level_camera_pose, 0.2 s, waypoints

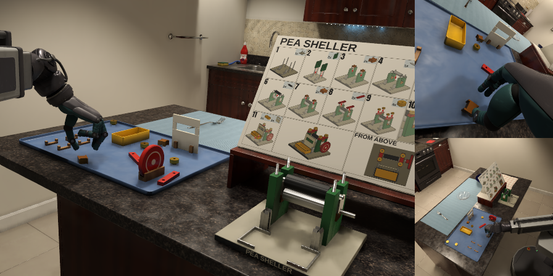R -296 327 950, -2 100 0, 90 2 44, 33, tips 15 24 122, 24 71 123, 6 72 123, -9 31 79, -18 32 71. Base. Camera 381, 2 29 96, 100 -7 0
R426582488498600500590502544033t500500500i500500500m500500500r500500500l500500500 B500500500

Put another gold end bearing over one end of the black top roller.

Rl500500501
